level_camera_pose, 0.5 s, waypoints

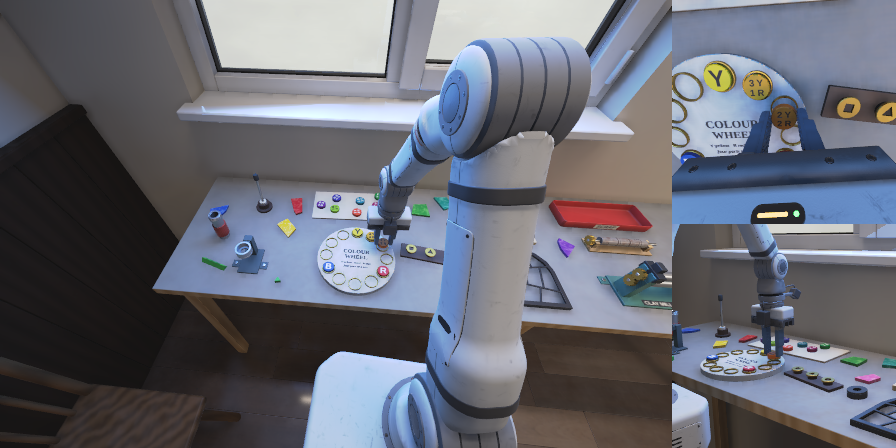R 140 631 476, 0 100 -1, 100 0 -3, 31. Camera 1442, 0 76 65, 100 0 0
R535658369500600499600500497031

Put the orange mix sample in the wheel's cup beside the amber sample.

R535660369500600499600500497027
